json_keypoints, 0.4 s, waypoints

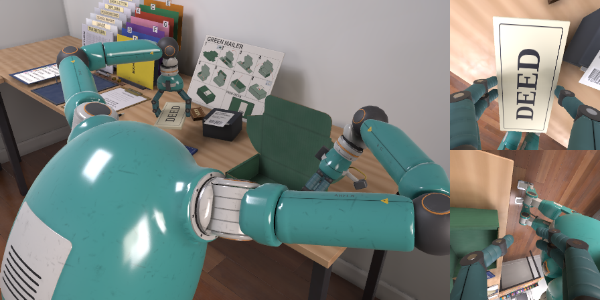R 340 -239 904, -37 37 -85, -92 -28 28, 36, tips 0 -27 146, 12 26 146, -12 26 146. L 493 408 876, 1 1 -100, 60 -80 -1, 89, tips 0 56 146, 12 -50 147, -12 -50 147. Base. Camera -345 -609 1487, 64 58 -51, 67 -74 0
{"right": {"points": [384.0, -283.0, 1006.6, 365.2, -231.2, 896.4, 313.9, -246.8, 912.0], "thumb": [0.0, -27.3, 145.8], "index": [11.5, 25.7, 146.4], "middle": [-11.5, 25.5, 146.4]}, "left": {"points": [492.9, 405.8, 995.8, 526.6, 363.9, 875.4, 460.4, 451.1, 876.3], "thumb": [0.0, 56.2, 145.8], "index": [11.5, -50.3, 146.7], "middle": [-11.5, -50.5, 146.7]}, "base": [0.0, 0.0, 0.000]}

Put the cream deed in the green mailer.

{"right": {"index": [11.5, 25.1, 146.9], "middle": [-11.5, 25.8, 146.5]}, "left": {"points": [451.8, 248.1, 996.2, 493.9, 225.2, 876.4, 412.1, 272.7, 875.9], "thumb": [0.0, 37.7, 146.0], "index": [11.5, -34.8, 146.7], "middle": [-11.5, -36.0, 146.7]}}
